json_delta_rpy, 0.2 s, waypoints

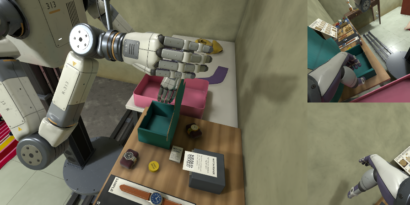R 578 -158 1286, 82 53 -22, 57 -76 31, 96, tips 15 -12 123, 21 106 124, 4 106 125, -13 107 122, -28 104 102. L 459 98 928, -22 0 -98, 0 100 0, 36, tips 15 -21 125, 21 -72 125, 4 -72 125, -12 -73 122, -28 -75 110. Base. Camera 613 -511 1443, -23 71 -66, 95 31 1

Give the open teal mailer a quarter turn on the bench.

{"right": {"position": {"x": 0.1, "y": 0.2, "z": -0.1}}, "left": {"position": {"x": 0.8, "y": -0.4, "z": -1.8}, "rotation": {"roll": -0.1, "pitch": -0.3, "yaw": 0.1}, "grip": 0.38, "thumb": {"thumb_x": 0.1, "thumb_y": 0.3, "thumb_z": 0.0}, "index": {"index_x": 0.0, "index_y": 0.3, "index_z": 0.1}, "middle": {"middle_x": 0.0, "middle_y": 0.7, "middle_z": -0.5}, "ring": {"ring_x": 0.0, "ring_y": 0.1, "ring_z": 0.0}, "little": {"little_x": 0.2, "little_y": -0.7, "little_z": -0.6}}, "base": {"forward": 0.0, "left": -0.2, "turn_left": 0.0}}
